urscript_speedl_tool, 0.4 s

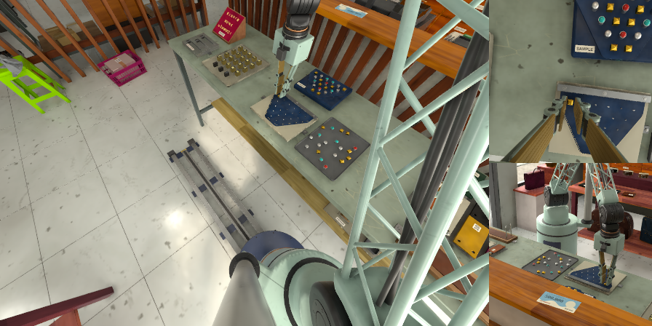R 176 545 666, 0 100 0, 62 0 -79, 19. Camera 1457, 0 89 45, 100 0 0

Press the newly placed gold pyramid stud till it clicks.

speedl(in_tool([0.000, 0.001, -0.005, 0.00, 0.00, 0.00]), a=5)
rq_move(255)
